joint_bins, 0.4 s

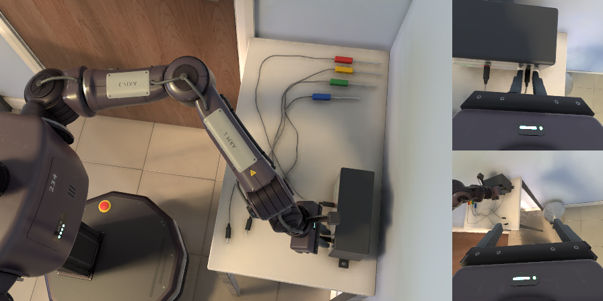R joints 42 97 3 133 -74 26 -35, 416 -263 312, 57 38 -73, 13 -92 -37, 110. L joints 98 15 -109 67 -59 -12 143, 699 76 52, 52 0 -86, 1 -100 0, 20. Torso joints 621. Base. Camera 590 -180 1220, -13 35 -93, 98 18 -7

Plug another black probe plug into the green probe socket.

127 129 129 128 129 128 128 255 140 151 134 164 127 132 112 58 128 128 128 128
